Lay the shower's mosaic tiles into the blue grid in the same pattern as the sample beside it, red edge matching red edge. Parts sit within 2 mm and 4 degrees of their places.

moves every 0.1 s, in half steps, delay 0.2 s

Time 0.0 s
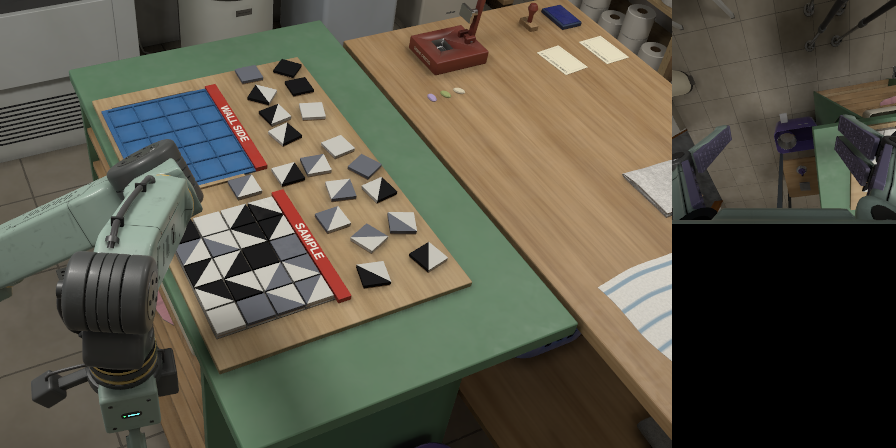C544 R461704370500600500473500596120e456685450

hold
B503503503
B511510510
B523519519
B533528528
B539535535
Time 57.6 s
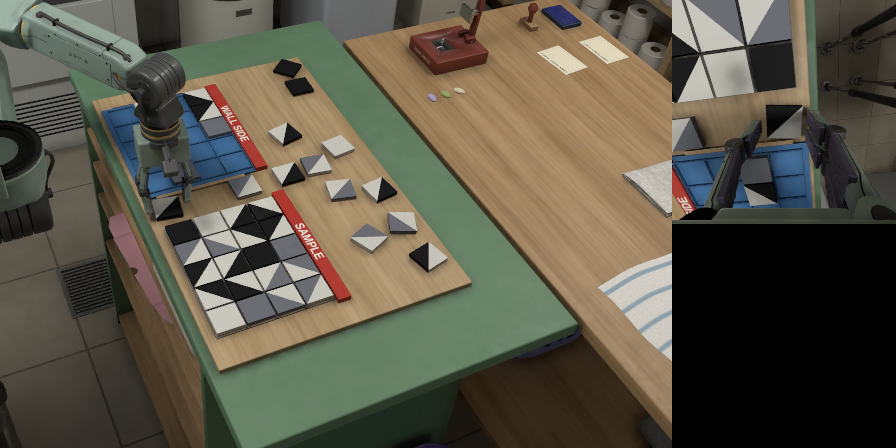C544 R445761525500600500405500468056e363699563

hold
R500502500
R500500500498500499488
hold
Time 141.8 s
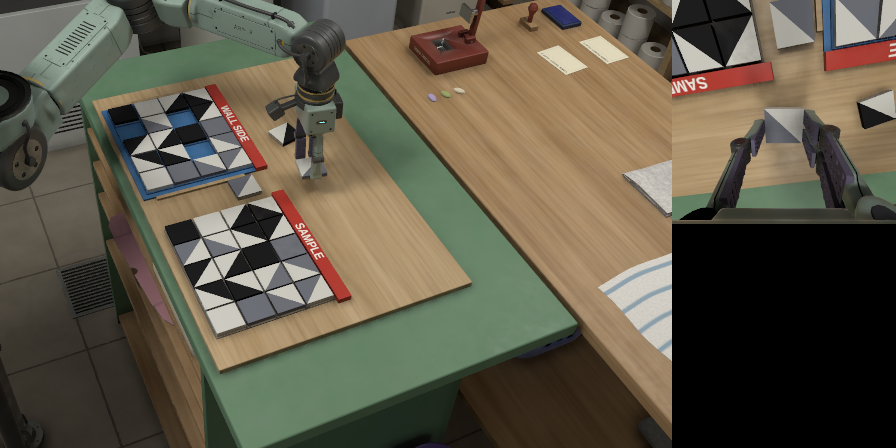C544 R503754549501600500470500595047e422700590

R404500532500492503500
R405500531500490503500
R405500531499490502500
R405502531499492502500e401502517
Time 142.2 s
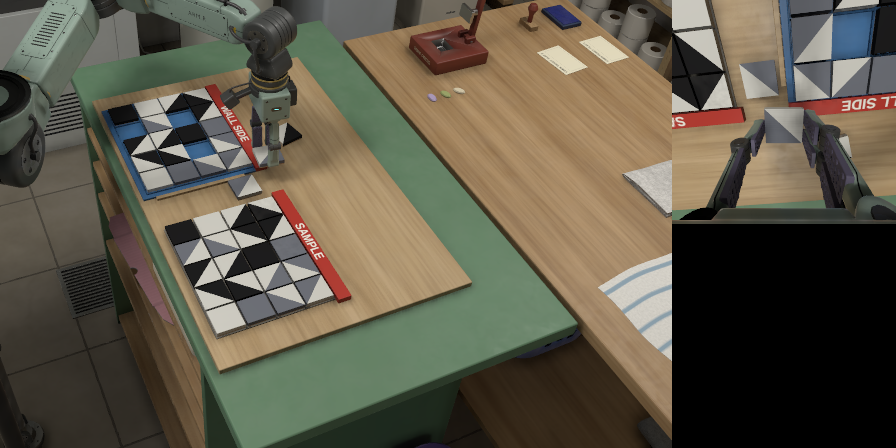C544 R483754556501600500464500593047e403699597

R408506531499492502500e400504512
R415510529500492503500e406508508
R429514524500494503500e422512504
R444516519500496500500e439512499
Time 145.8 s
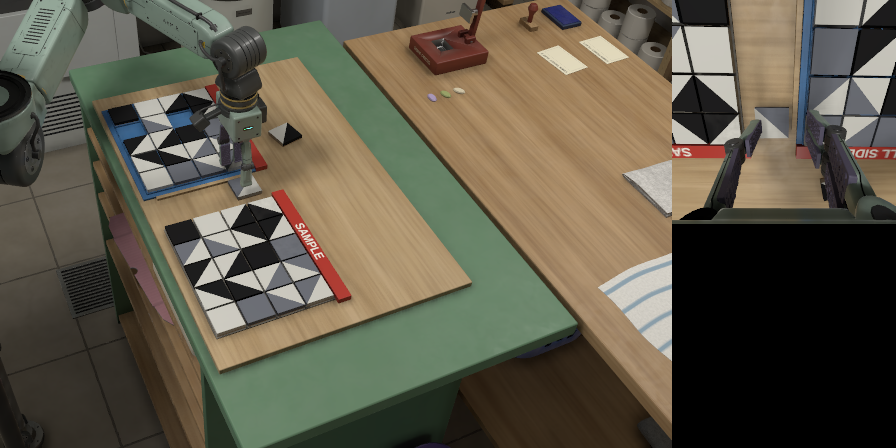C544 R477758543499600501456499590056e405697596

hold
hold
hold
hold
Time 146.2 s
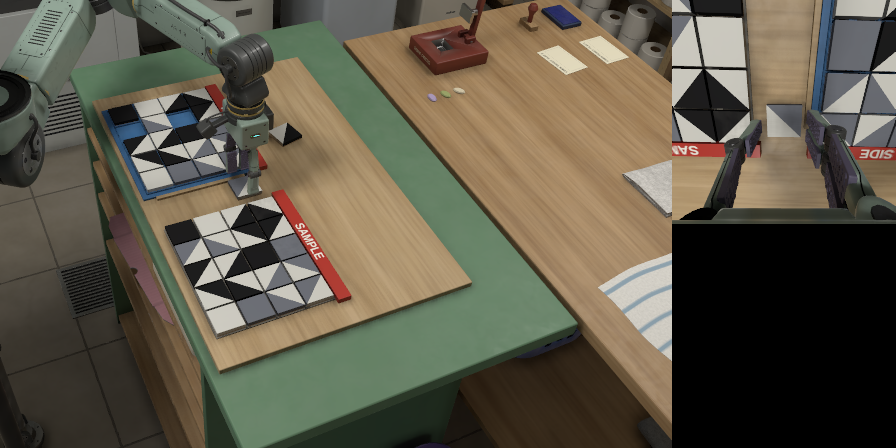C544 R478759541500600500455500589056e406697596

R498510499500502500500
R497518500
R499518502
R500512500
R500506500
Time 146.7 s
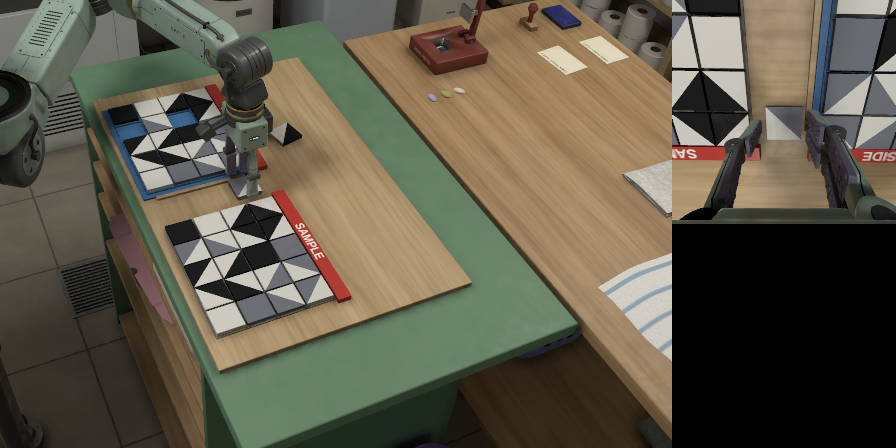C544 R478762541500600500455500590056e406699596

R500502500
hold
R500500500500500500488
hold
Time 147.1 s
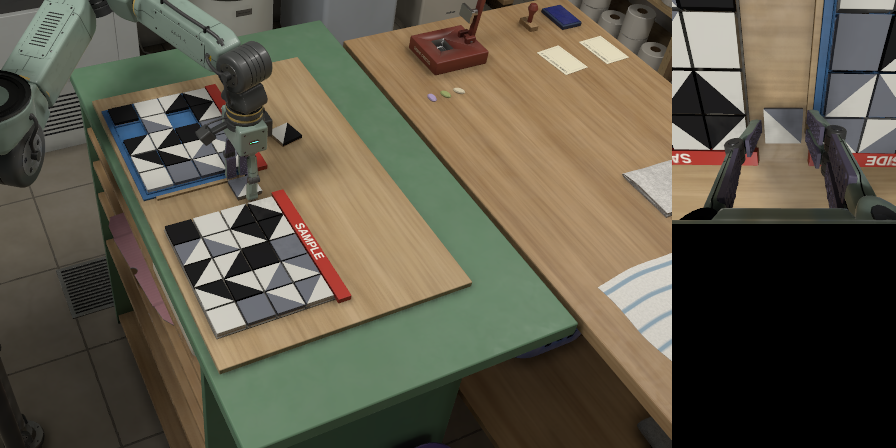C544 R478763541500600500455500589056e406699596

hold
hold
R500500500500500500494
hold
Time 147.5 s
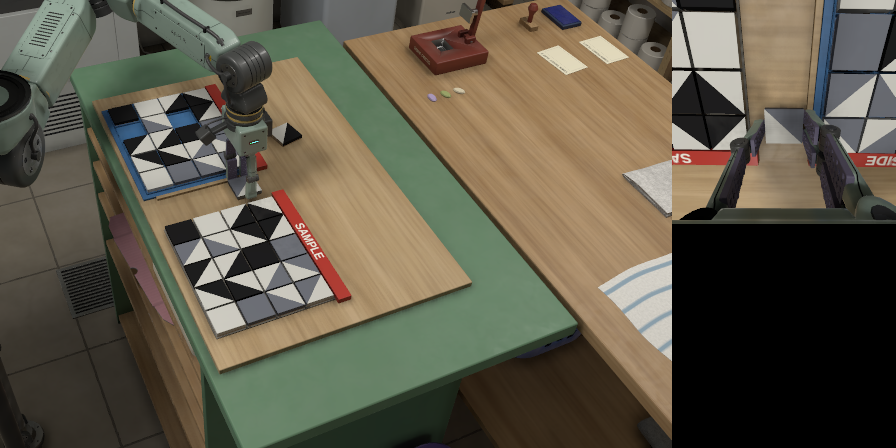C544 R478763541500600500455500589047e406699596

hold
hold
R501498498
R501486498
R499474502
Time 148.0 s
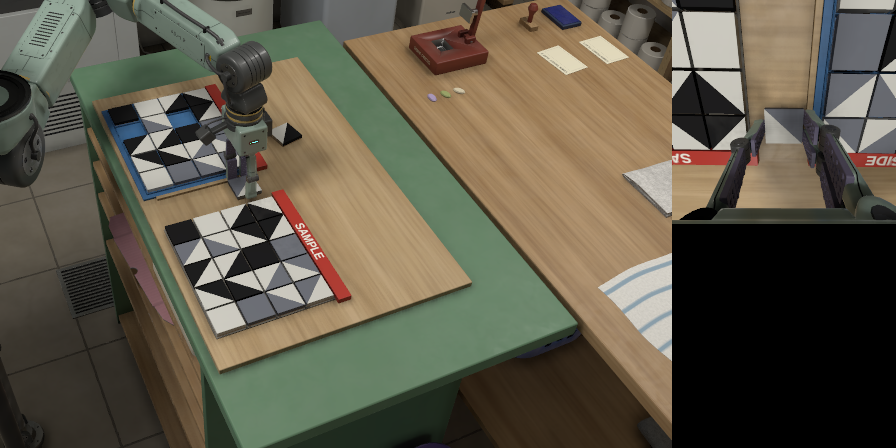C544 R478763541500600500455500589047e406699596

R487468510
R470468517
R449474531e436488509
R432484542e415496513
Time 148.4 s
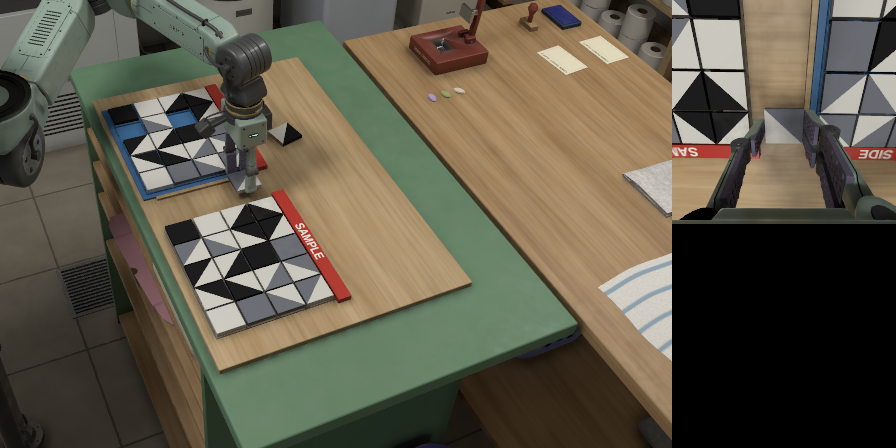C544 R476757542500600500455500590047e402697597

R417490551e396508513
R408494556e386518510
R405498559e378524504
R405500559e377528495
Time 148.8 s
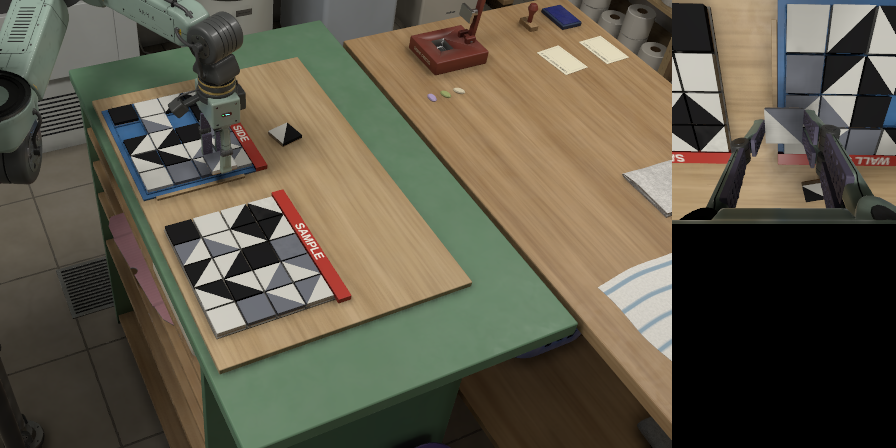C544 R461754552501600500455500589047e380698599

R406500558e379532487
R405502557500502503500e381532478
R408506556
R416510553
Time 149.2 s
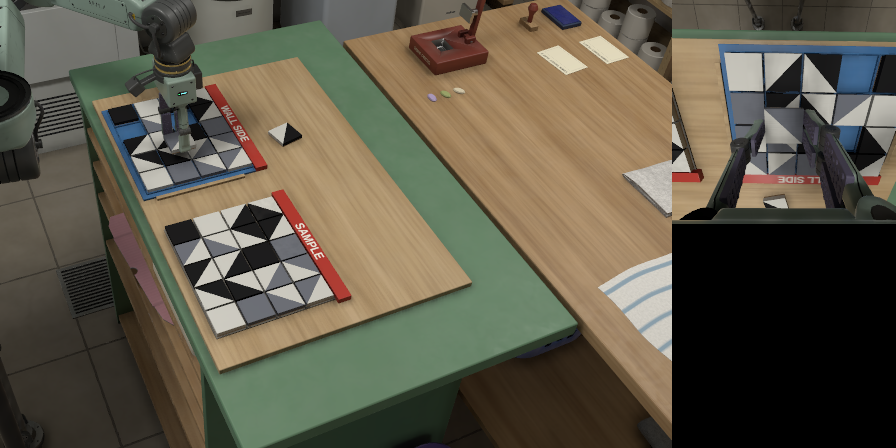C544 R441754564501600500456501590047e354705597

R428514544
R445516535e431510464
R465514523e453488469
R480510512e469480478
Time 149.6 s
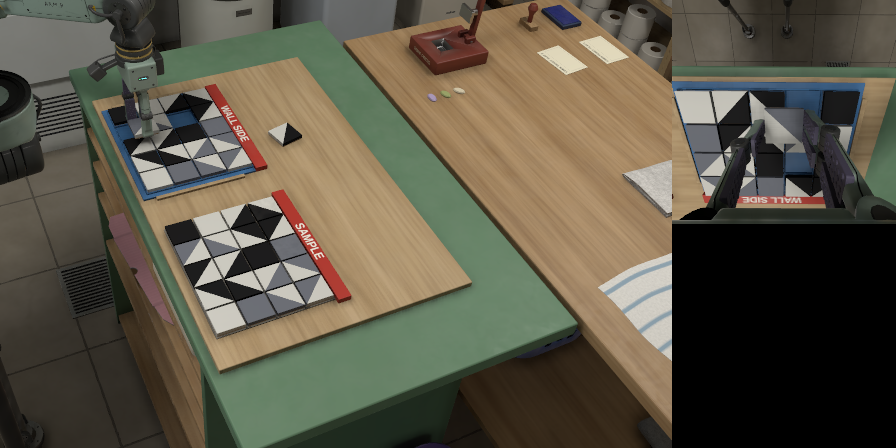C544 R424756574500600500456500590047e335712589

R492504504e486488489
hold
hold
hold
